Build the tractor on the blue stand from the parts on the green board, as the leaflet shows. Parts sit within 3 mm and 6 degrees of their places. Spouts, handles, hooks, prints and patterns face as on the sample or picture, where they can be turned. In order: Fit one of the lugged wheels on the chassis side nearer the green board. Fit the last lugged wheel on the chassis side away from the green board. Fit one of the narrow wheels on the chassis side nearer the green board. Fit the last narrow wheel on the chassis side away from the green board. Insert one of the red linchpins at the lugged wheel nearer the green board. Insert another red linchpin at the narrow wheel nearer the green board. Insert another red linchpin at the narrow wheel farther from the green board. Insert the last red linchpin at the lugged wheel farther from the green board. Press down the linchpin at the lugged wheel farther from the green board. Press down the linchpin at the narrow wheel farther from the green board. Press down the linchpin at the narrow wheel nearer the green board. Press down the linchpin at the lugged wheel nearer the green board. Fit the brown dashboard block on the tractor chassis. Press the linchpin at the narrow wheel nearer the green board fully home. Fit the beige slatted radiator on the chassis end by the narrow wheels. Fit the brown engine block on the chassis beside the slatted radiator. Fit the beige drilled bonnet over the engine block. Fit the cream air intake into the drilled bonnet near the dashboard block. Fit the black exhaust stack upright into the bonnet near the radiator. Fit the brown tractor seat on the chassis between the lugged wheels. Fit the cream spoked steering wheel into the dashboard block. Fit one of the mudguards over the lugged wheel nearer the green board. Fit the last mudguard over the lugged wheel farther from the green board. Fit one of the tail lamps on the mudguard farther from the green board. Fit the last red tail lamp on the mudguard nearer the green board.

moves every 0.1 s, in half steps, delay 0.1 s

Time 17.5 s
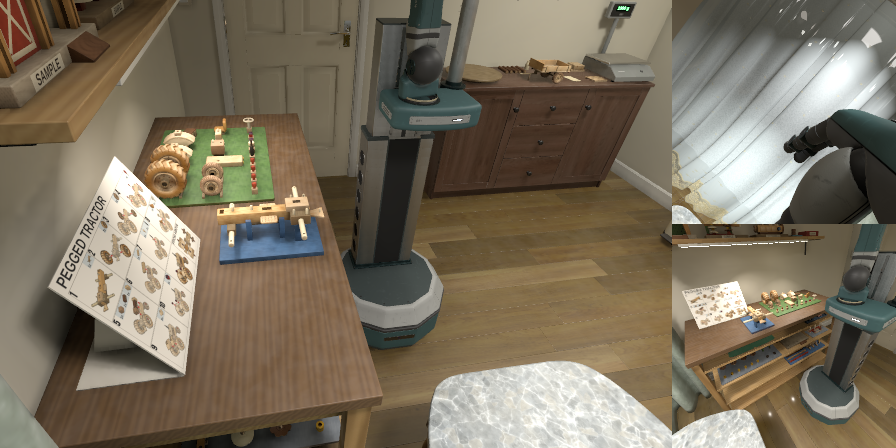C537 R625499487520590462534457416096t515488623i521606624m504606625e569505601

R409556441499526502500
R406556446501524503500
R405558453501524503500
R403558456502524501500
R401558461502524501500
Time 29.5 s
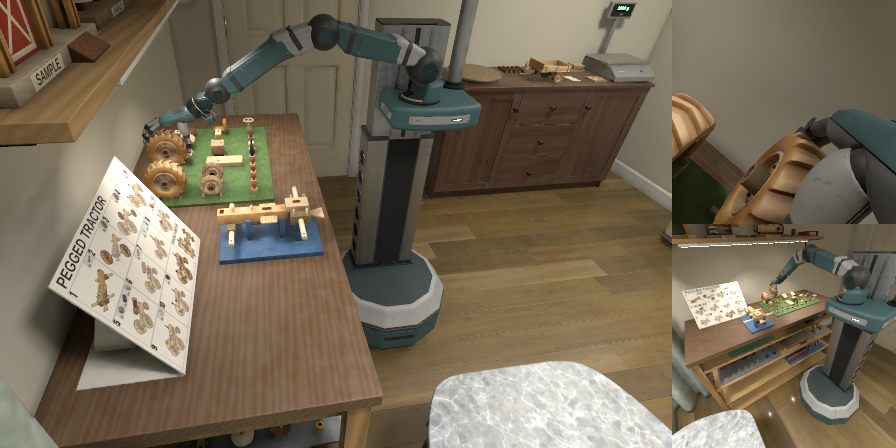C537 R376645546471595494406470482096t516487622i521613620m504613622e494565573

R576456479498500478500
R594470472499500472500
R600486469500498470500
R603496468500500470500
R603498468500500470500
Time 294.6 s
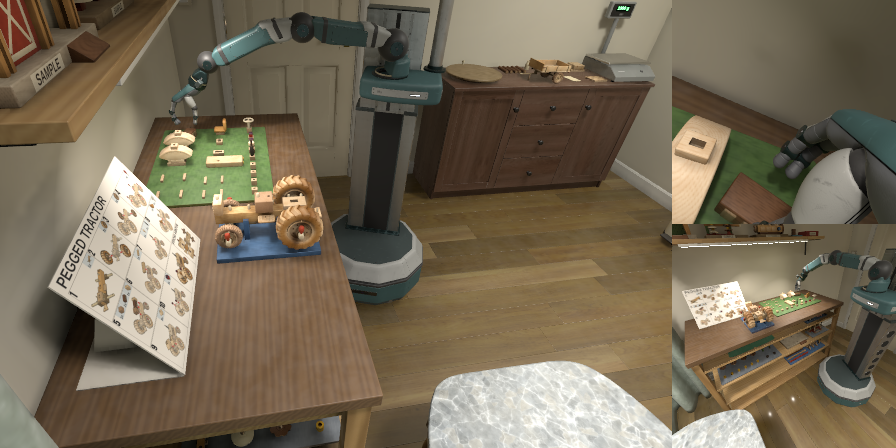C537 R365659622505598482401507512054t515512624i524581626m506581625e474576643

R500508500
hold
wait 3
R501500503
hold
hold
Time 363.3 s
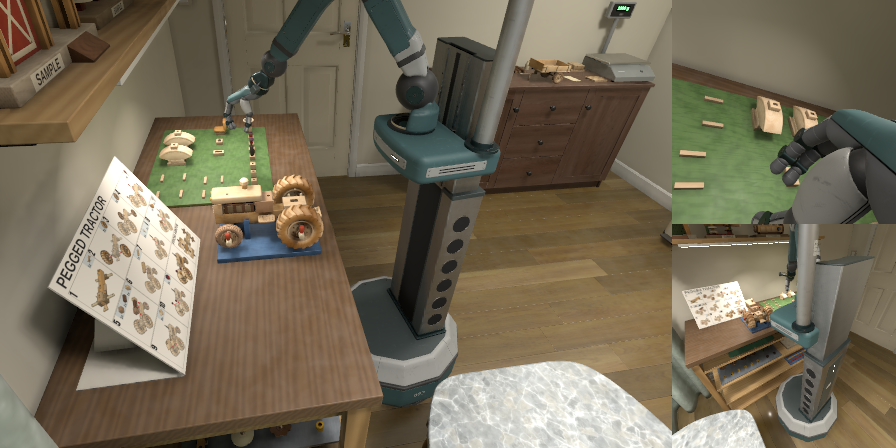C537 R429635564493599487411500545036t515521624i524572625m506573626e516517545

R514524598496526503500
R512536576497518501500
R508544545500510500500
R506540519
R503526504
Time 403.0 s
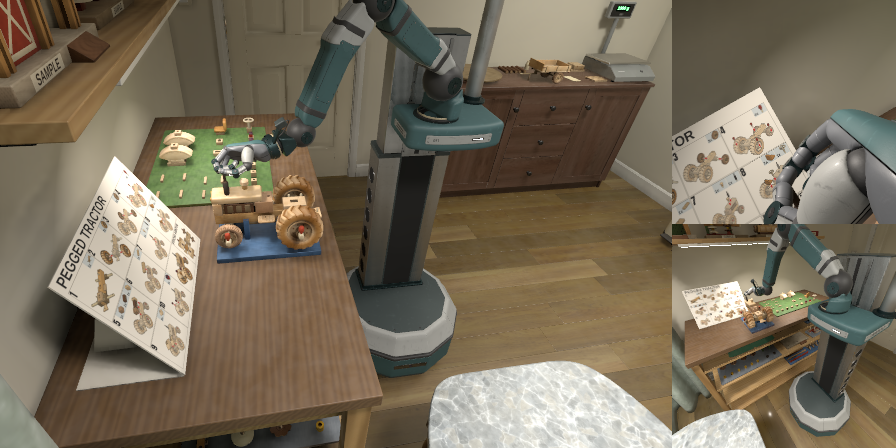C537 R437626466463535414408501539000t518540605i520550606m507544563e524535523

R500496500
R499490502i504482486
Rt503519487i504482487
R500494500t503520487i504483487
Rt503521486i504482486
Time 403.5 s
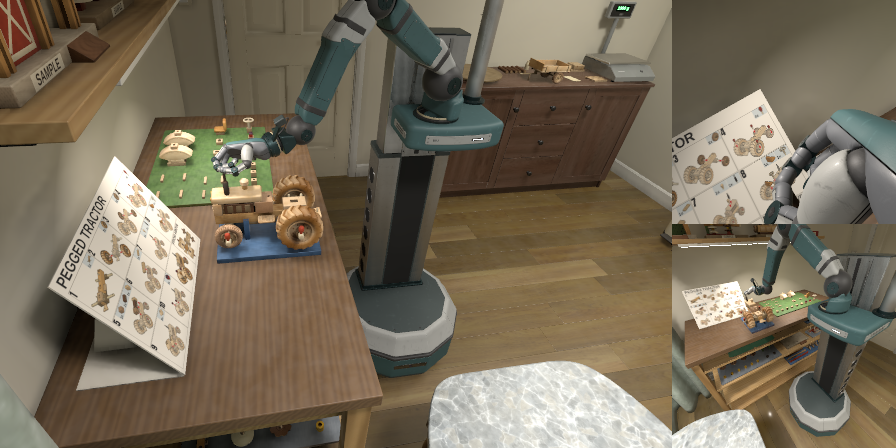C537 R437624466463536414408501540000t518541606i520550607m507545563e524534523

Rt503520486
R500500500t503518487i504484487
Rt503518488i504484488
Rt503517487m500500501
Rt503515489i504487490m500500499
Rt502511492i503491493m500501497
Rt502507494i502494495
Rt501503496i502497497m500501497
R498492504503500499500t500499499i500502500
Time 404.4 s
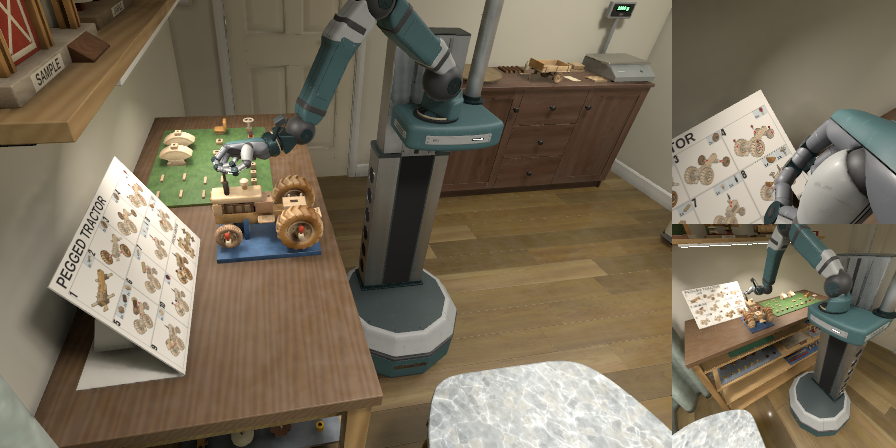C537 R436624466463536414408501540000t517540606i519550607m507546560e525534523

R496478512509500500500i500502500m500499503
R494474524518498500500t500499500m500498505
R489484537530498500500m500498506
R485492546537496499500t501508495i501492495m500499505
R481494549537496499500t503516489i504486489m500500503
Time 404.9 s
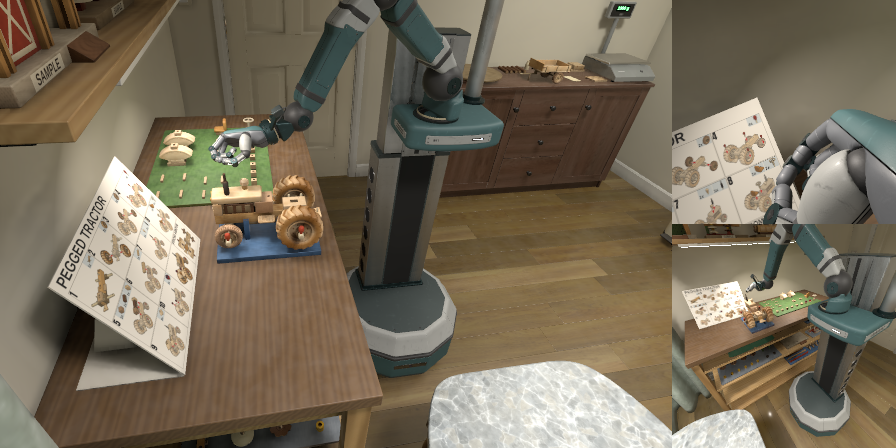C537 R435621472464549421408495538000t517539605i520552607m507544565e528529527

R483494550537494499500t503518487i503484487m500501500
R482496552538492497500t503514491i502489492m500500497
R482496552539492495500t502509494i502492495m500500497
R482496552537490494500t502505496i502496497m500500497
R482494552537490494500t501501499i501500500m500500497
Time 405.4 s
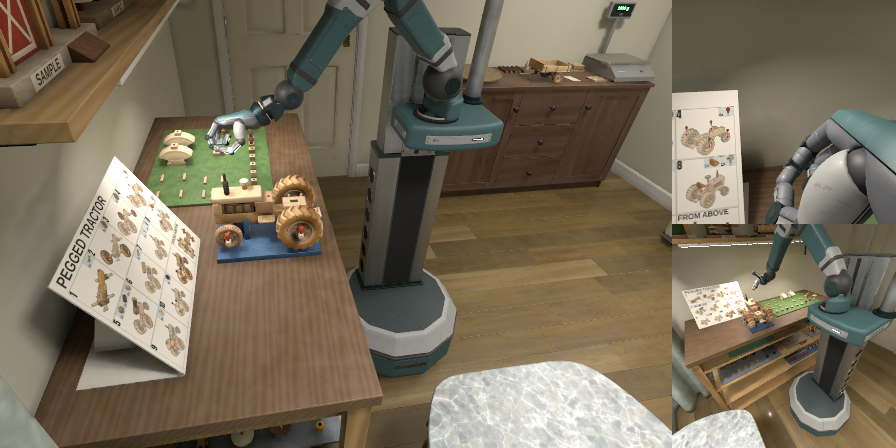C537 R430621486470574440405486529000t517540604i520550606m507544564e530525533

R482496552537488494500t500498501i500503502m500501497
R480498551535488494500t500497501m500500501
R480498551533486493500i499502501m500500504
R481496553534484491500t501508495i501493495m500499505
R481496553534484491500t502517490i503485489
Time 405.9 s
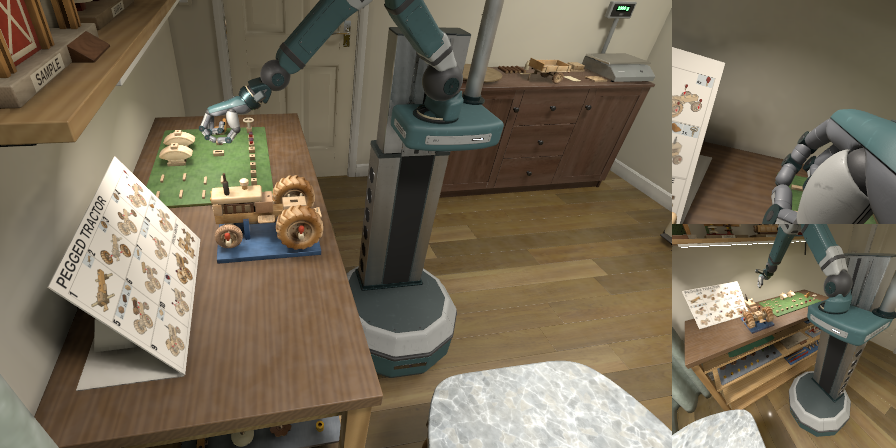C537 R426621500481591463402484512000t517538605i520553607m507544564e530523538

R480498555532482490500t503519487i503483487m499500500
R479498552531482489500t503513492i501488492m500500497
R479498552531480489500t503509495i502491495
R482498552529480488500t502505497i502495497m500500497
R486500544523482490500t502500500i501500500m500501497
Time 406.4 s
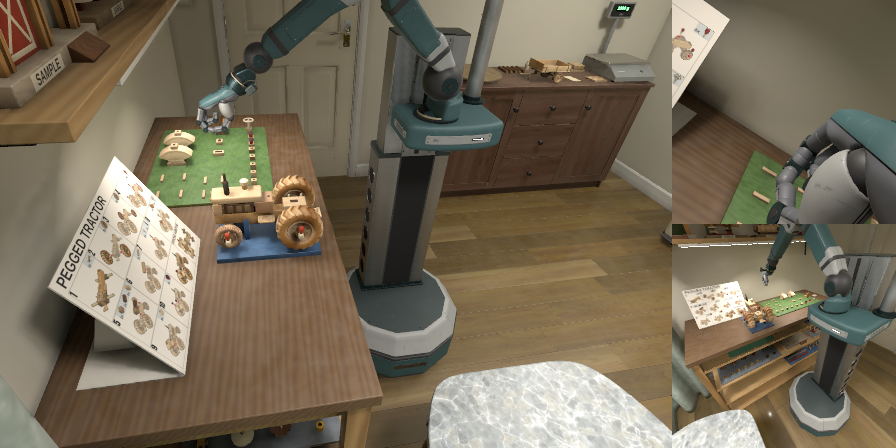C537 R421620515494599489401493492000t516541604i519551606m507544563e527525542

R489500535518486491500t501497501i500503501m500501498
R492500520512492495500m500501501
Rm500499504
R499500502t501508495i501492495m500499505
R502500501500500500500t503516490i503485489
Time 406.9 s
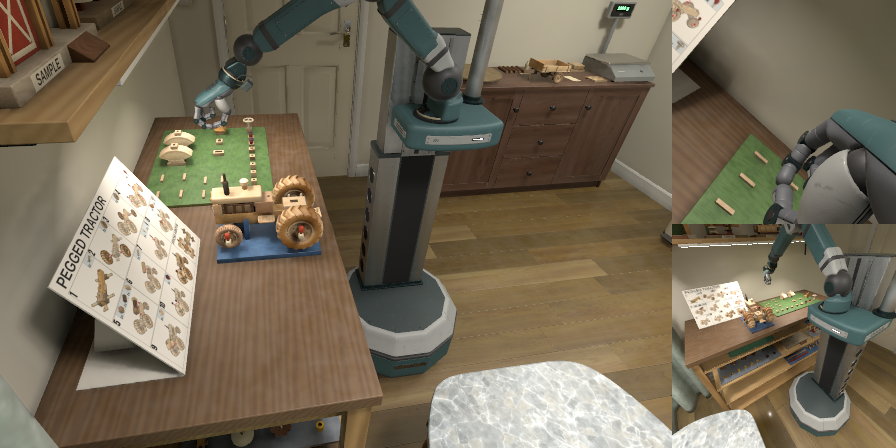C537 R419620521500600500402500483000t517539605i520553607m506544564e524527543

Rt503518488i502484488m500501500
Rt503513492i500489493m500500497 B498500500
Rt503509495i502492495m500500497 B491500501
Rt503504497i502496497m500500497 B482500501
Rt502500500i501500500m500501497 B473500502
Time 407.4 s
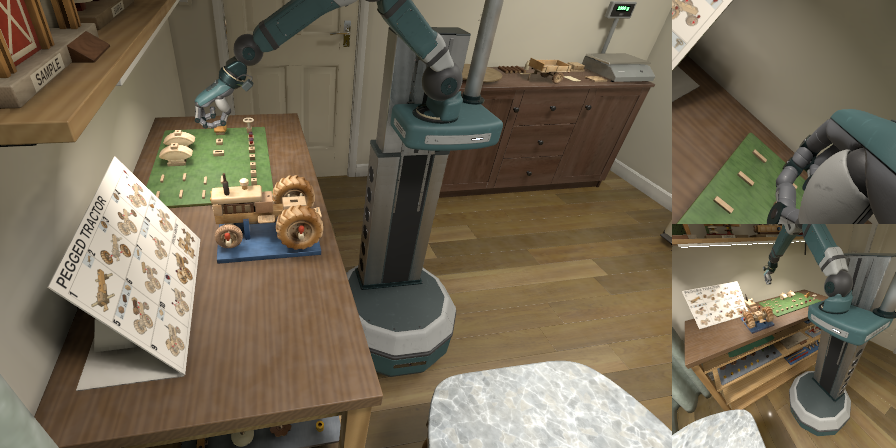C537 R419620523500600500402500482000t516541604i519550606m507544563e524527545

Rt502497501i501502501m500501498 B465500503
Rt500497501i499502501m500500502 B457500504
Rm500499504 B450500505
Rt501504498i500496498m500499506 B443500505
Rt502513493i502488493 B438500505
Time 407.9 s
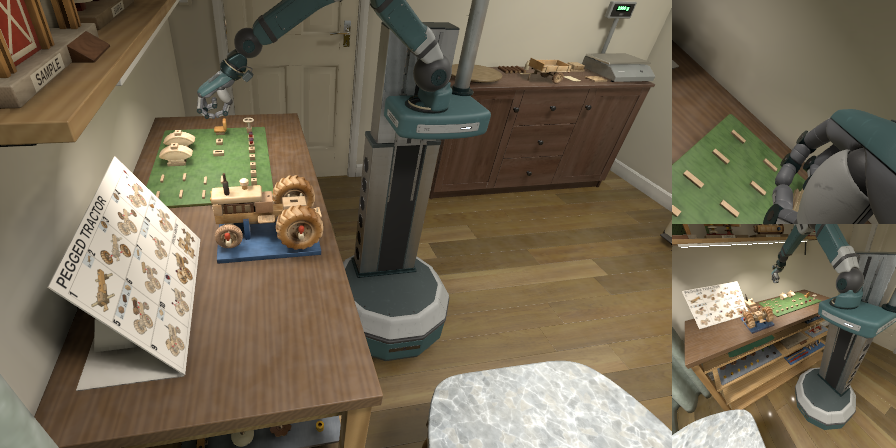C537 R416620542500600500402500481000t517538605i521552607m507544564e521527563

Rt503520487i503483487m500500501 B433500506
R499500502t503516490i504486490m500500497 B431499506
Rt502512493i503490493 B428499506
Rt502507495i502493495m500500497 B428500505
Rt501503498i502498498m500500497 B428500504
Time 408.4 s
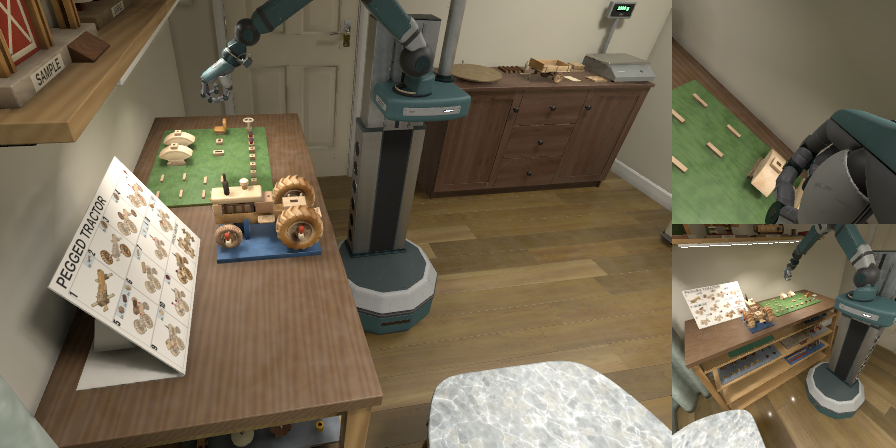C537 R410620575500600500402500479000t517541604i519550606m507544564e515527597

Rt501498500i501502500 B429499506
Rt501497501i501503501m500501499 B432499507
Rt500497501m500500503 B436500504
Rt500503498i500497498m500500505 B440500503
Rt502512493i502489493 B446500504
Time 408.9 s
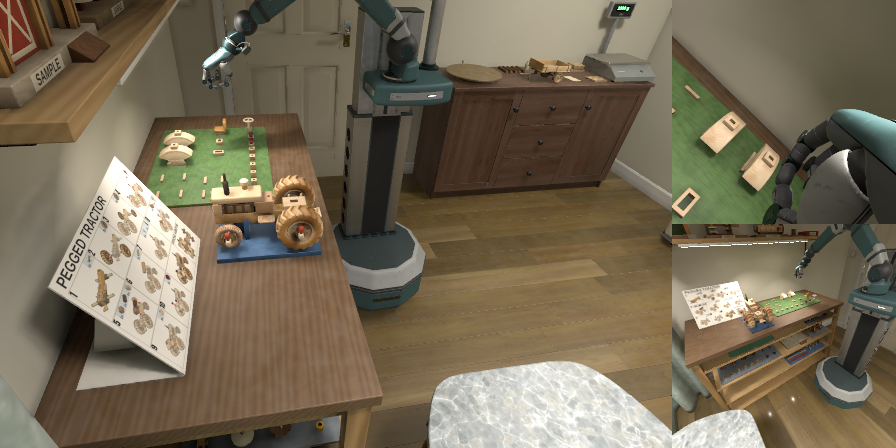C537 R403620607500600500403500478000t517538605i521553607m507544563e508527631

Rt503519488i503482487m500500501 B453500505
Rt503516490i504486490m500500497 B460500503
Rt502511493i503490493 B468500503
Rt501507496i502493496m500500497 B477500502
Rt501503498i502497498m500501497 B486500501
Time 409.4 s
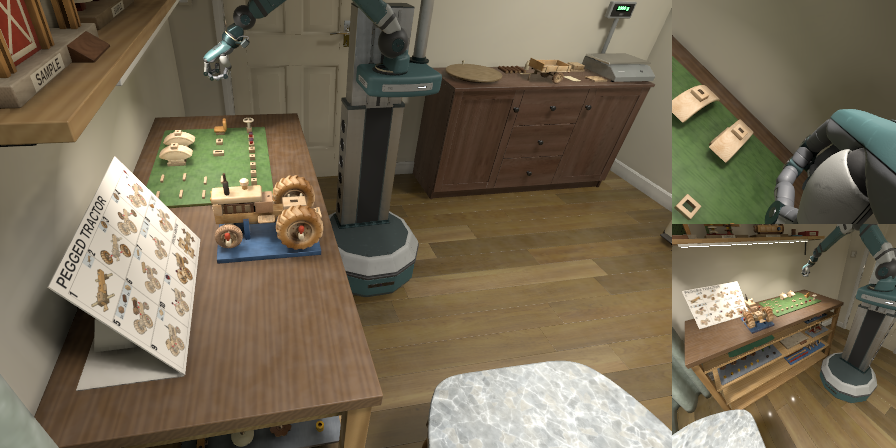C537 R399620626500600500403500476000t517541604i519551606m507544563e503527654

Rt500498501i501502501
Rt500497501m500501500
Ri499502501m500499503
Rt501503498i501497498m500499505
Rt502512493i502489493
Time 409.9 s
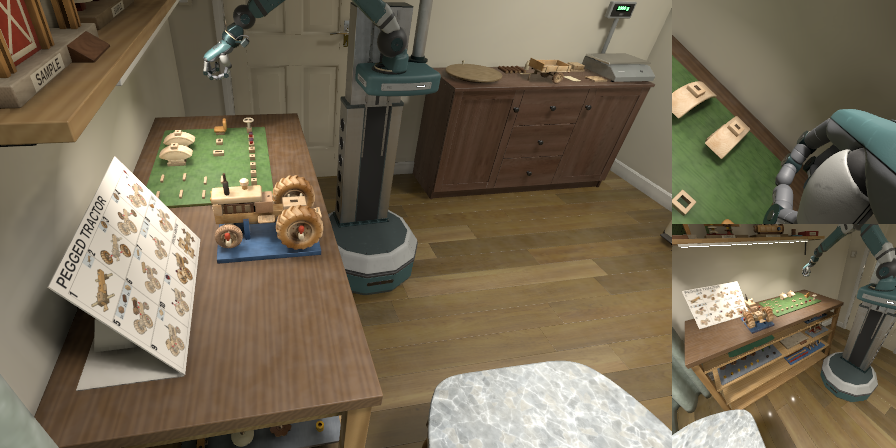C537 R399620628500600500403500476000t517538605i520553607m507545563e502527657

Rt503519488i503483487m500500502
Rt503516490i503486490m500501498
Rt502511493i503490493m500500497
Rt502507496i502493496m500500497
Rt501503498i501497498m500501497
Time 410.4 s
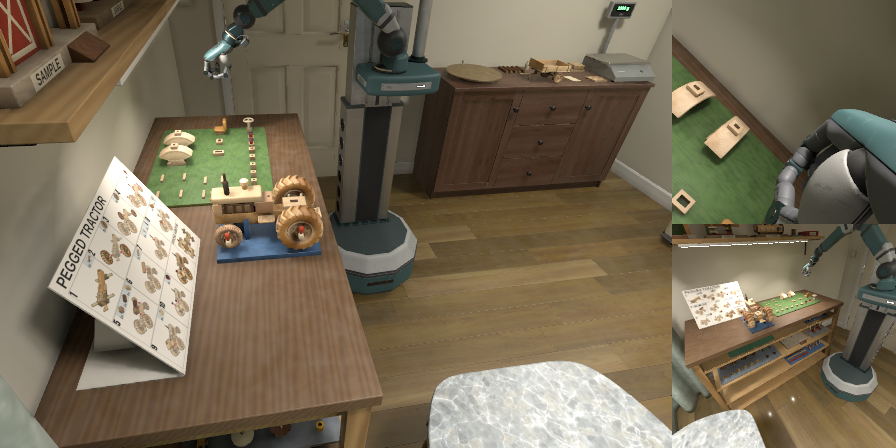C537 R399620628500600500403500476000t517541604i519551606m507545563e502527657

Rt501499501i501501501
Rt501497502i500504503m500500499
Rt501488512i498516515m499496513
Rt497470519i499537520m498506543
Rt496454516i503549512m499541560
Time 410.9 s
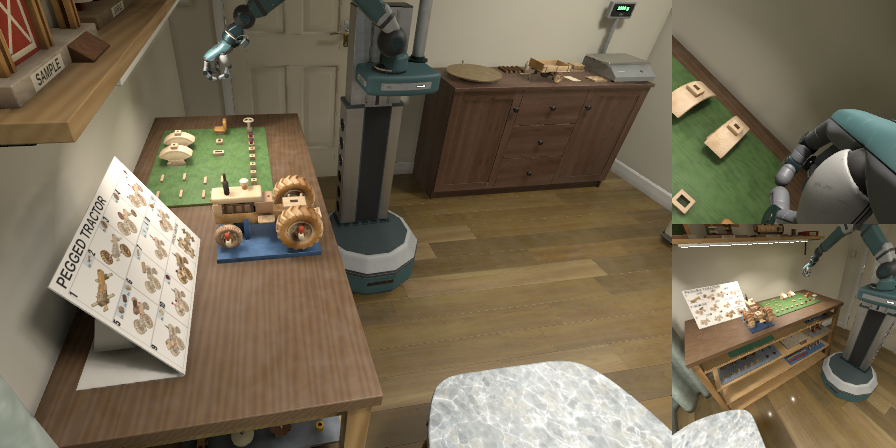C537 R399620628500600500403500476003t518533611i519561617m506542568e502527657

Rt498461508i505536502m500558549
Rt501477500i505516498m501549522
Rt501490498i503506499m501524503
Ri501503499m501514499
hold
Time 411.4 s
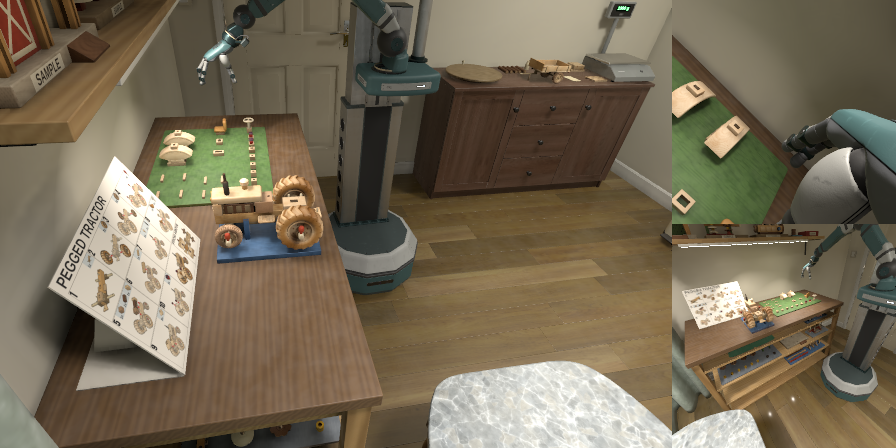C537 R399620628500600500403500476096t516488623i524605624m506599626e502527657

Rt499500500i500499500m500501500
R500512504t499511502i500488501m500488500
R498532512500502500500m500488500
R497558523500504500500t500513501i500491500m500488500
R495576531500504500500t500511500i500492499m500488500
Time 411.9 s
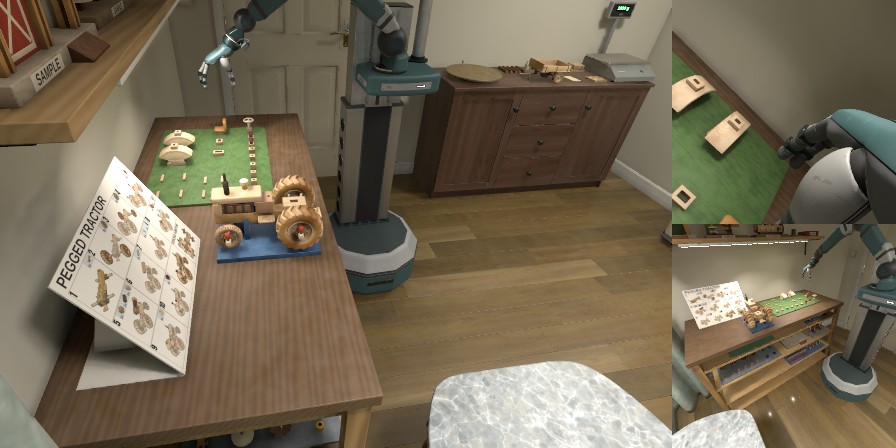C537 R398625630500600500403500477081t515497625i524593626m506594625e501528657

R493586535502504501500t500509500i500491500m500488500
R495588536502504501500t500510500i500490500m500488500
R497582528t500510500i500489500m500488500
R498576521500502500500t500509500i500489500m500495500
R498564512500502500500t500509500i500495500m500495500
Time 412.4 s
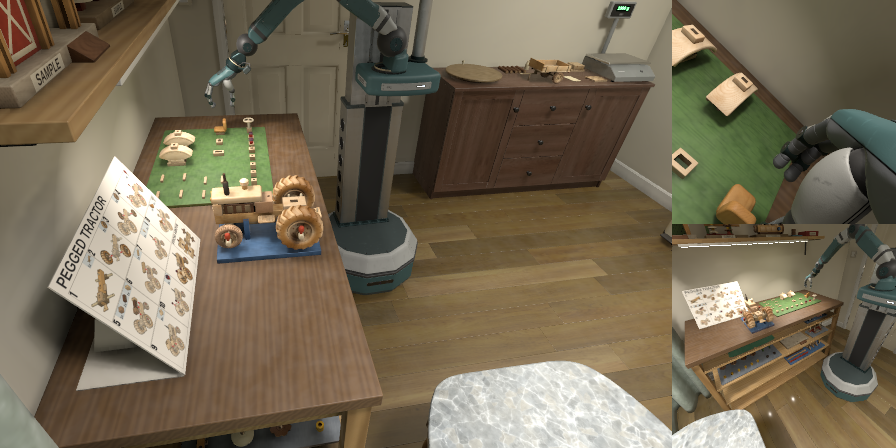C537 R397647638500600501402501480050t515512625i523579626m506576625e492537659

R499548506t500509500i500494500m500497500
R499528502t501508499i500494499m500493499
Rt500504500i500497500m500498500
Rt501512497i500494498m500494498
Rt500499500i500501500m500502500
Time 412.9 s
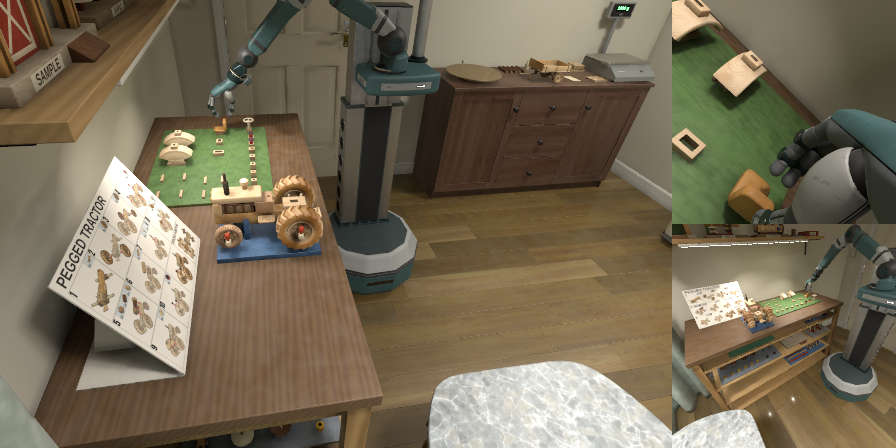C537 R397656639500600501402501481032t515523624i523570625m506570625e488543658

hold
R500510500
R501528498499500502500
R501540498
R501542498
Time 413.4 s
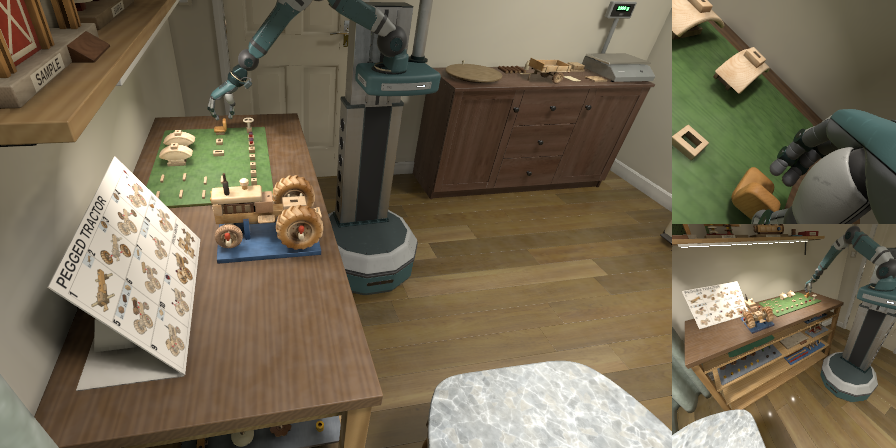C537 R397659639500600501402500481034t515522624i523571625m506572625e487544658

R500534500
R502526501
R500516500
R500508500
hold
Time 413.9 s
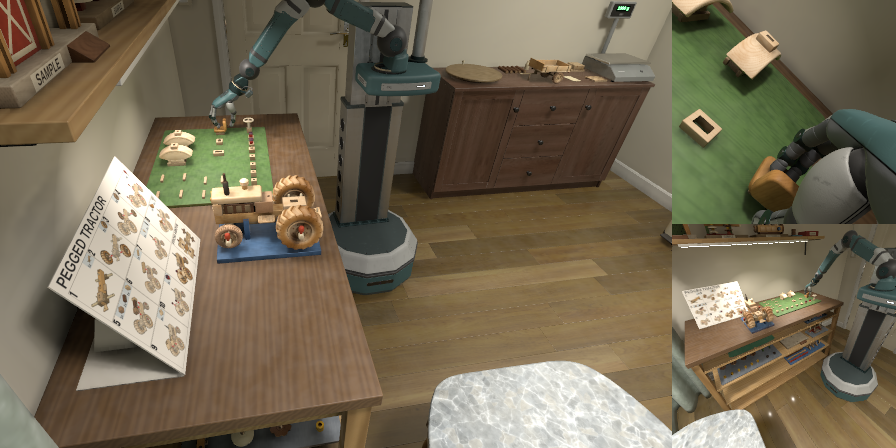C537 R397667639500600501402500481034t515522624i523571625m506572625e484549658

hold
Rt500505500i500495500m500496500
hold
Rt500505500i500495500m500496500
Rt500504500i500495500m500496500
Rt500504500i500495500m500496500
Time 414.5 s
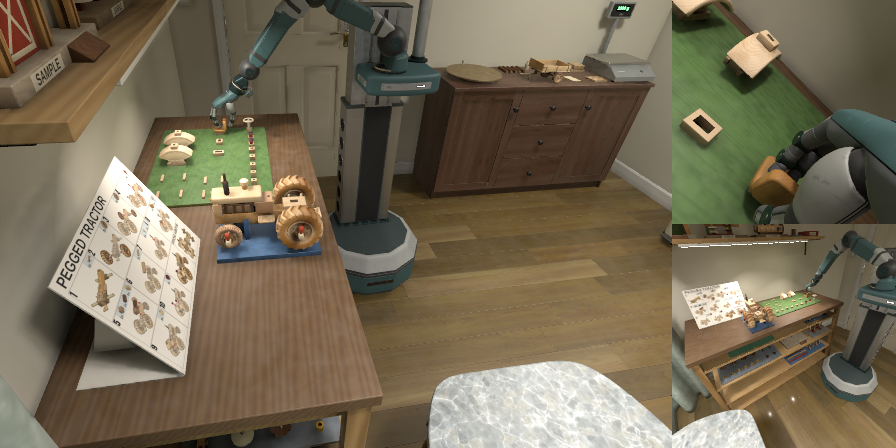C537 R397667639500600501402500481024t515527624i523566625m506567625e484550658

Rt500504500i500495500m500496500
Rt500504500i500495500m500496500
Rt500504500i500495500m500496500
Rt500504500i500495500m500496500
Rt500504500i500495500m500496500
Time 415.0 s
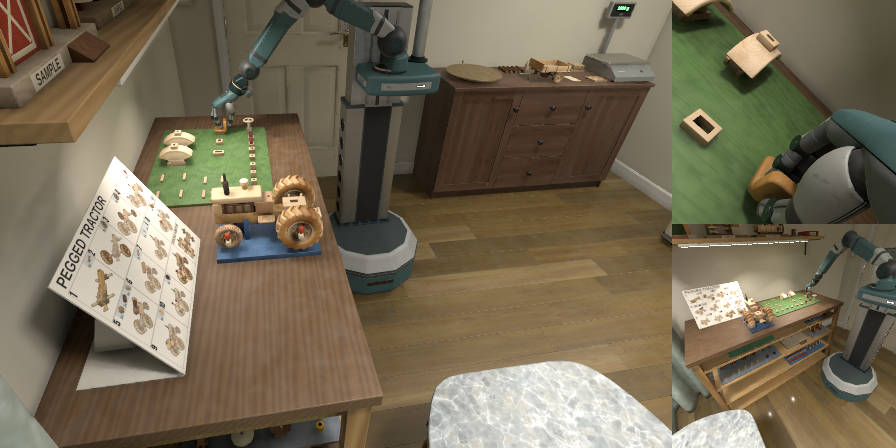C537 R397667639500600501402500481012t516533624i524558626m506561625e484550658

Rt499500500i500499500m500496500
Rm500495500
Rt500502499i500498499m501500500
Rt501511497i499494498m500498498
Rt502518494i498491497m500495497
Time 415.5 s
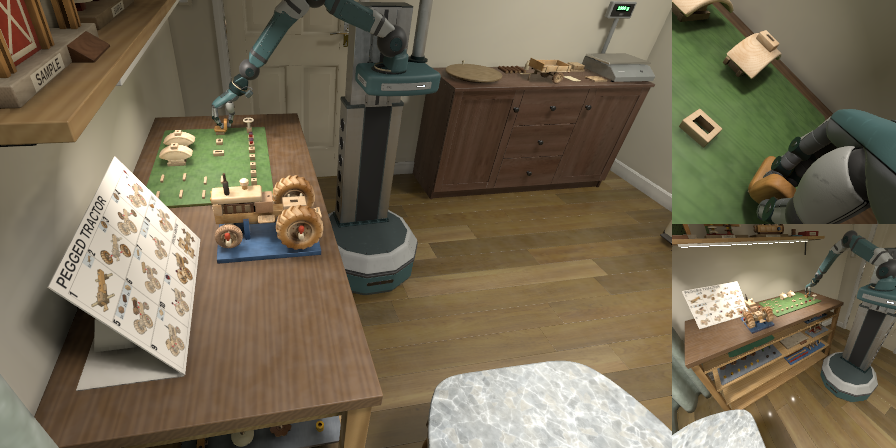C537 R397667639500600501402500481009t515533625i524557626m507558625e484550658

Rt502521493i498489496m499492496
hold
hold
R500496500i497489496m499491496
R500484500
R502468501
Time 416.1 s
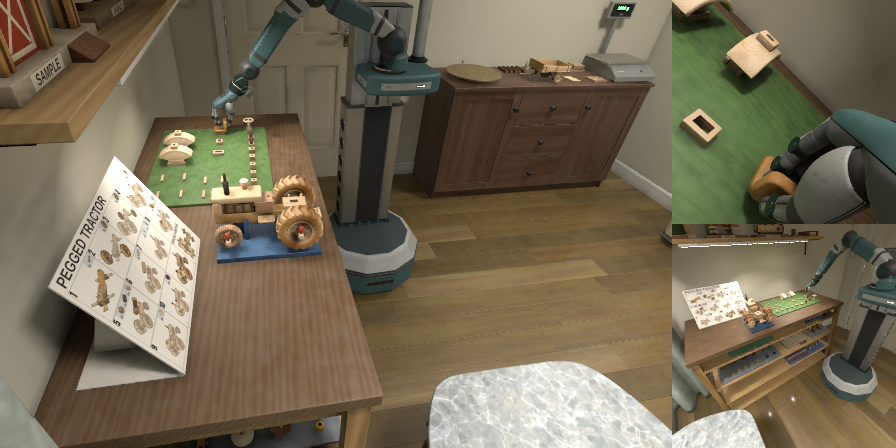C537 R397666639500600501402500481006t515536624i524556626m506558625e484550658

R509452500
R521442502
R550440504
R576442506
R592444505
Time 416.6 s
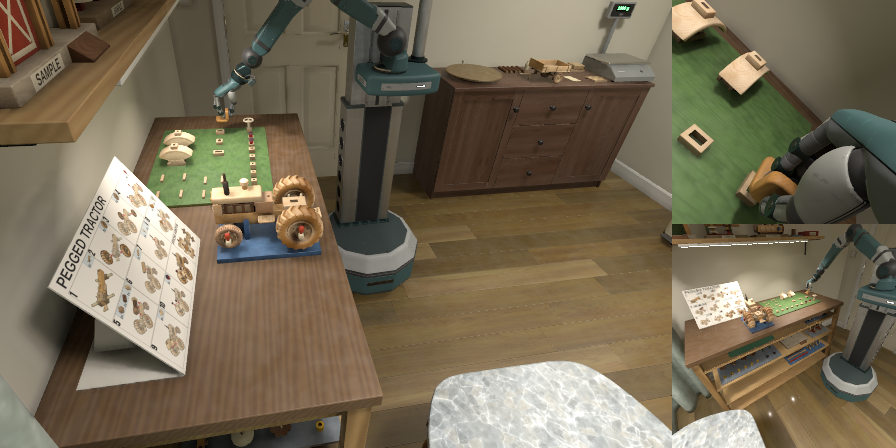C537 R402654639499600501402499481006t515535624i524556626m506557625e491539659

R595448505
R597450505501498498500
R597452505501498498500
R598452506
R597452505499498497500
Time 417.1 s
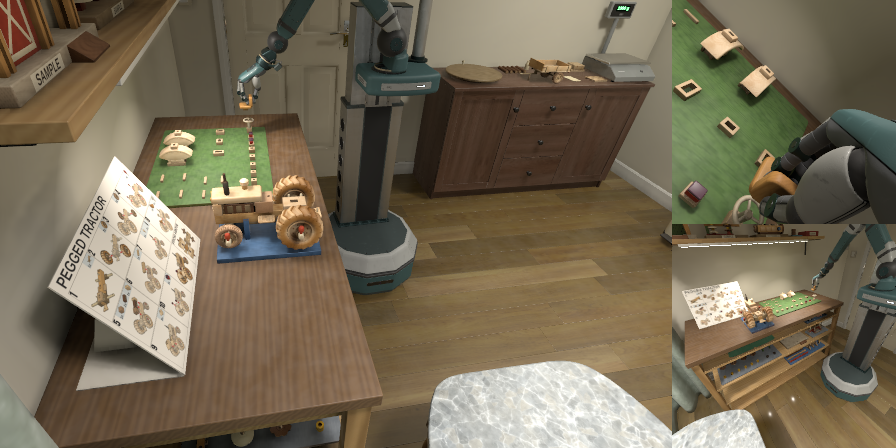C537 R426641641499600500402499480006t515535624i524556626m506557625e509520661

R594452506
R586456504501498498500
R569466502501498498500
R548478503501498498500
R524490501
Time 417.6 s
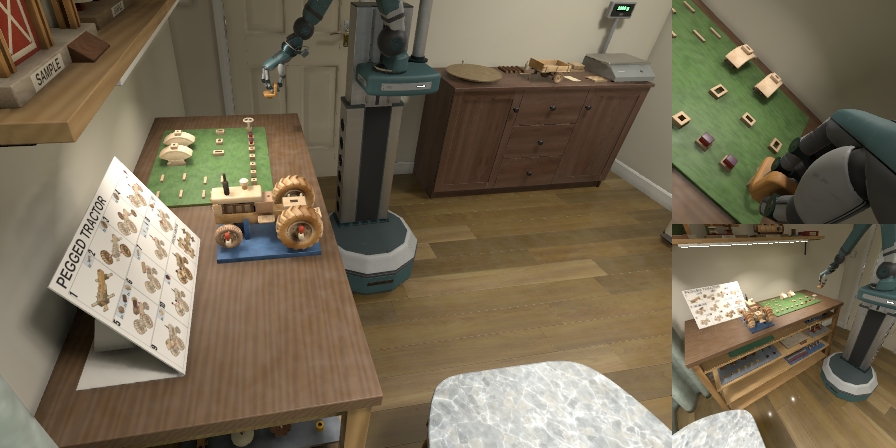C537 R449629642499600500402499478006t515535624i524556626m506557625e531509665

hold
hold
hold
hold
hold
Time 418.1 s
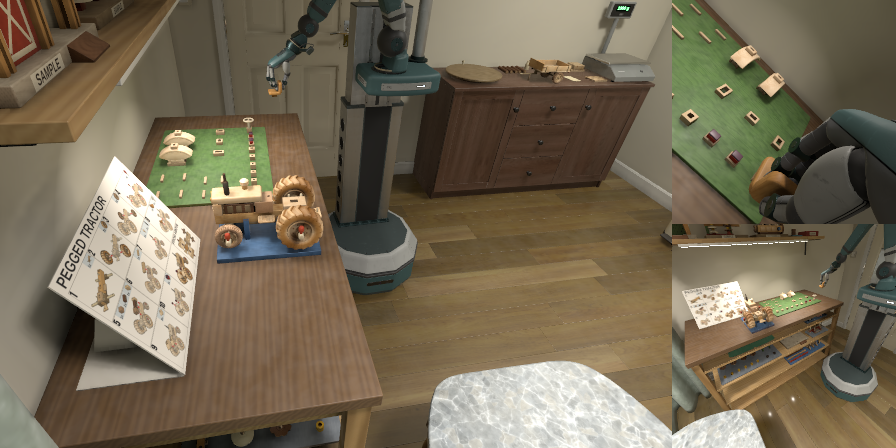C537 R452628642500600500403500477006t515535624i524556626m506557625e535508665

B504500500
B510500499
B517500499
R502500496 B524500498
B531500498
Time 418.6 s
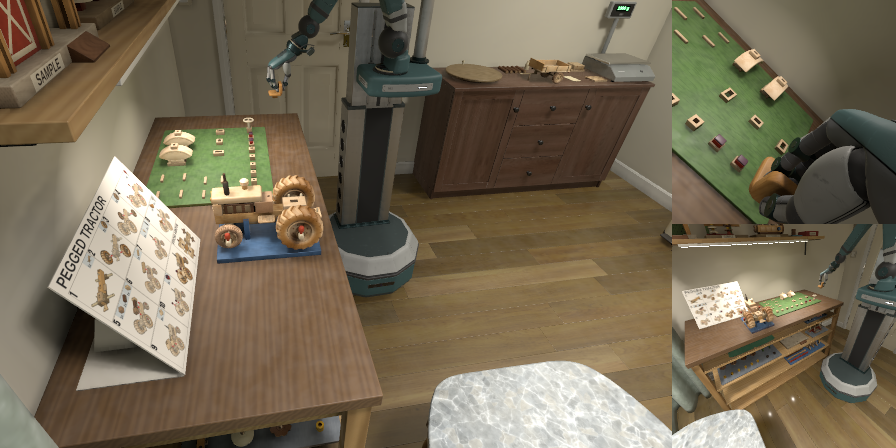C537 R453628638500600500403500478006t515535624i524556626m506557625e535508662

B537500497
B543500497
B548500497
B553500497
B558500496
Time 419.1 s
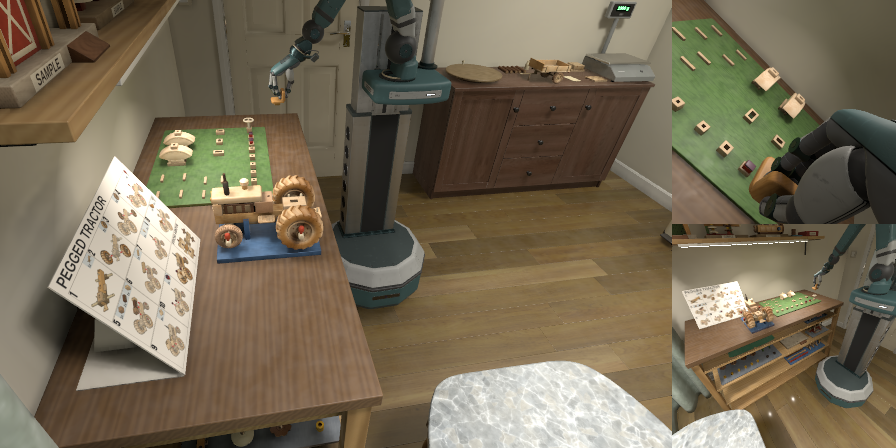C537 R458628618500600500402500478006t515535624i524556626m506557625e540508642

B563500495
B566500495
B569500496
B571500496
B574499495
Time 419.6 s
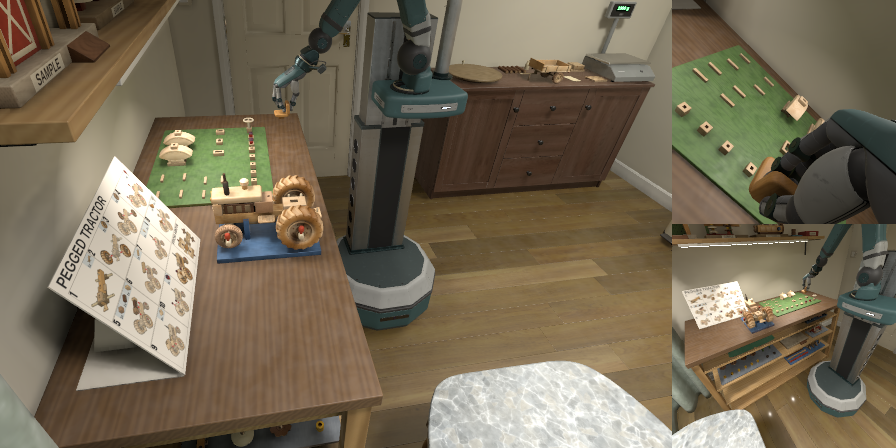C537 R465628586500600500402500480006t515535624i524556626m506557625e547508610

B575499495
B576499496
B575500497
B574500497
B574500496
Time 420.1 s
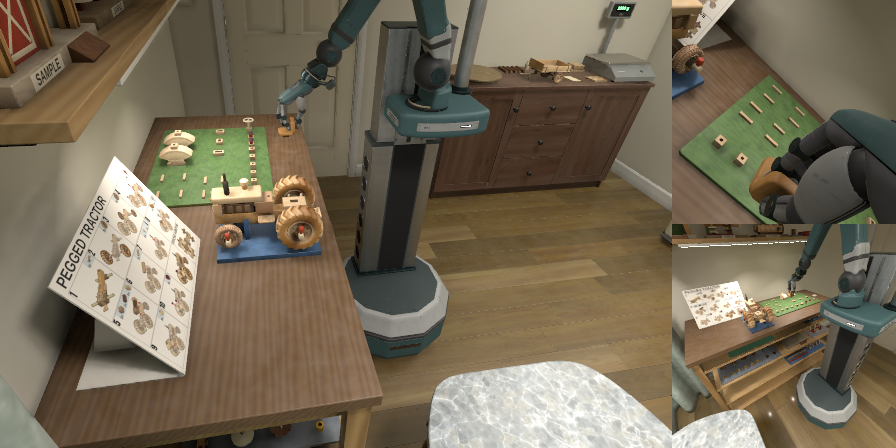C537 R472628549500600500402500481006t515535624i524556626m506557625e555508572

B571500495
B569499495
B565500496
B561500497
B558500497
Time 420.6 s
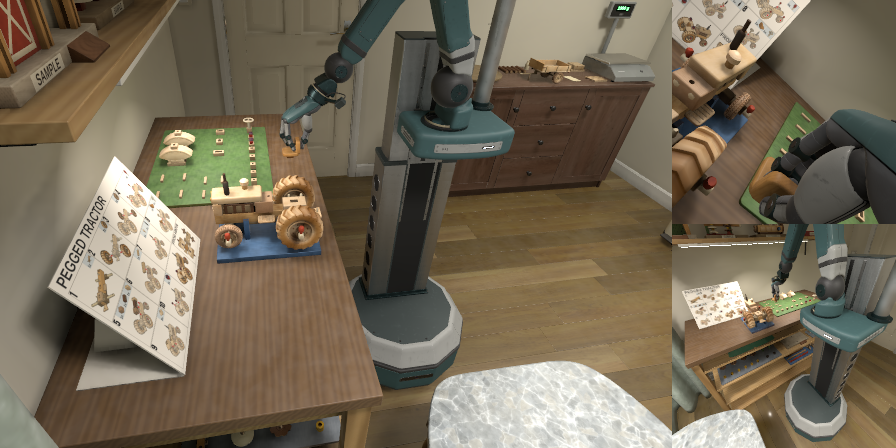C537 R479628514500600500401500483006t515535624i524556626m506557625e561508536

B553500496
B548500497
B542500497
B536500497
B529500498
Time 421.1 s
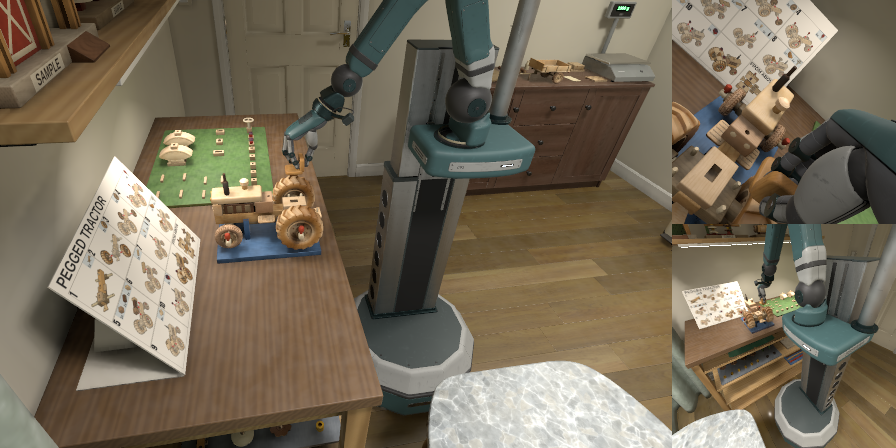C537 R483628490500600500401500484006t515535624i524556626m506557625e566508510

B523500499
B516500499
B509500500
hold
hold
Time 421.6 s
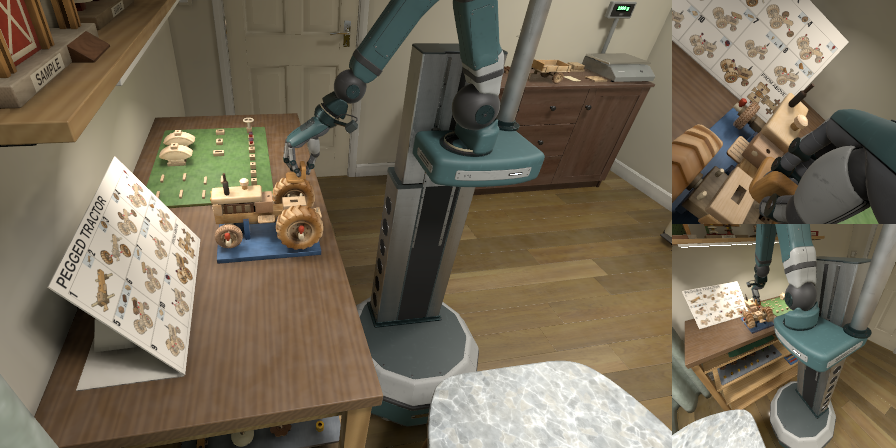C537 R484628482500600500401500484006t515535624i524556626m506557625e568508499

hold
hold
R498518495498502499500
R497536492496502498500
R496542491496502498500
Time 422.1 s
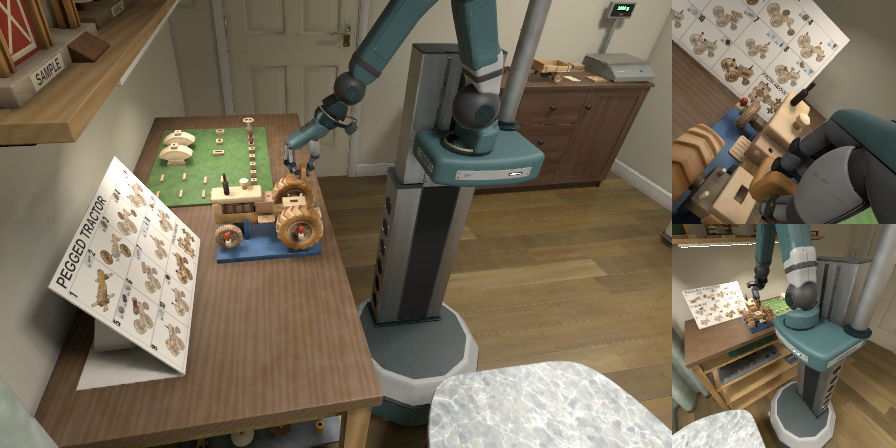C537 R484630481501600499401500485006t515535624i524556626m506557625e567508499

R497538492
R500530496498502499500
R501520498
R500510500
hold
